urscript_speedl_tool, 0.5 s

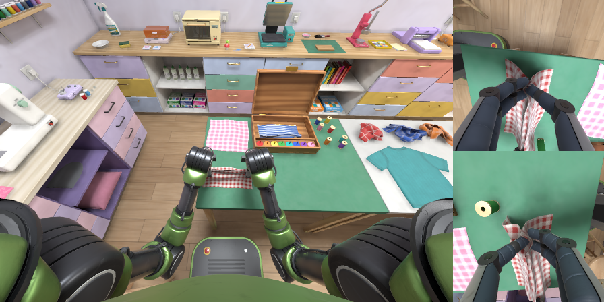R 107 659 338, 0 100 1, -4 1 -100, 0, tips 0 -7 144, 12 7 146, -12 8 146. L -86 659 344, 0 100 1, 1 -1 100, 0, tips 0 3 145, 12 -8 146, -12 -7 147. Base. Head 0 55. Camera 1533, 0 82 57, 100 0 0

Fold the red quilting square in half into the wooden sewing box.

speedl(in_tool([-0.001, -0.010, -0.077, 0.06, 0.00, 0.02]), a=5) # right
rq_move(255) # right
set_thumb([0.000, 0.000, 0.000]) # right
set_index([0.000, 0.000, 0.000]) # right
set_middle([0.000, 0.000, 0.000]) # right
speedl(in_tool([0.000, 0.009, -0.077, -0.05, 0.00, -0.03]), a=5) # left
rq_move(255) # left
set_thumb([0.000, 0.000, 0.000]) # left
set_index([0.000, 0.000, 0.000]) # left
set_middle([0.000, 0.000, 0.000]) # left
set_base([0.000, 0.000, 0.000])
set_head([0.00, 0.00])
